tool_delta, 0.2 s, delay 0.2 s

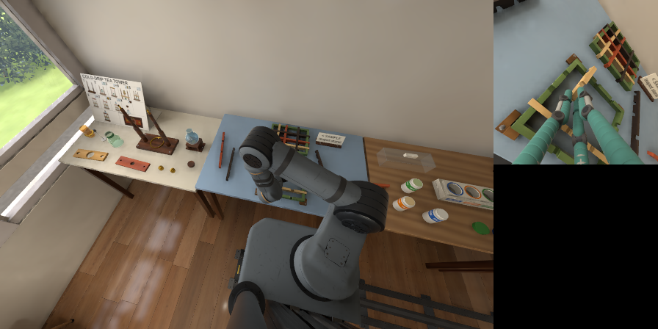R 130 829 435, 16 75 64, 17 -66 73, 14. Base. Camera 876, 0 86 51, 100 0 0

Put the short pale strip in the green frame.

R500493508500500500486
